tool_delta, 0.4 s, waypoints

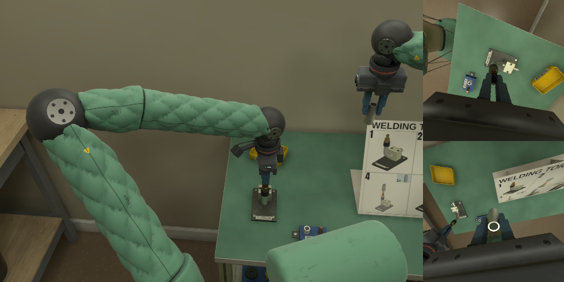R 389 675 822, 0 100 0, 99 0 -13, 24. L 105 863 760, 0 100 0, 2 0 100, 11. Camera 1038, -4 68 73, 100 6 0

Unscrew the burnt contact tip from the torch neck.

R499500499500500500476 L499499500500500500510
